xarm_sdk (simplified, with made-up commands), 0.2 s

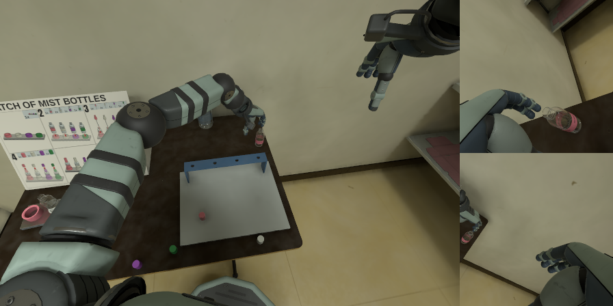R 485 -150 439, 0 0 -100, 100 0 0, 81, tips 13 -10 103, 18 89 104, 3 90 105, -11 90 102. L 670 52 112, 0 1 -100, -80 61 1, 65, tips 12 -1 104, 20 -78 106, 5 -78 105, -8 -34 55. Base. Head 13 52. Camera 128 17 650, 60 14 -79, 22 -97 0
right.set_servo_cartesian([485.0, -150.0, 439.4, -180.0, 0.1, 90.0])
right.set_gripper_position(850)
right.move_thumb(12.5, -10.3, 103.3)
right.move_index(17.8, 89.0, 104.3)
right.move_middle(3.3, 89.6, 105.3)
right.move_ring(-10.5, 89.9, 102.2)
left.set_servo_cartesian([669.7, 51.7, 111.6, 179.5, 0.2, -127.3])
left.set_gripper_position(682)
left.move_thumb(12.1, -0.7, 104.4)
left.move_index(20.0, -78.2, 105.6)
left.move_middle(5.2, -77.9, 105.1)
left.move_ring(-8.4, -33.5, 55.4)
base.move(0.0, 0.0, 0.0)
head.move(13.0, 52.0)

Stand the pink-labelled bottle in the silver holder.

right.set_servo_cartesian([485.0, -150.6, 439.3, -179.9, 0.0, 90.0])
left.set_servo_cartesian([688.4, 28.4, 108.6, 179.8, 0.6, -127.7])
left.set_gripper_position(679)
left.move_thumb(12.1, -0.8, 104.5)
left.move_index(20.0, -77.6, 105.5)
left.move_middle(5.1, -77.6, 105.1)
left.move_ring(-8.4, -33.6, 55.0)
base.move(-0.1, 0.0, 0.0)
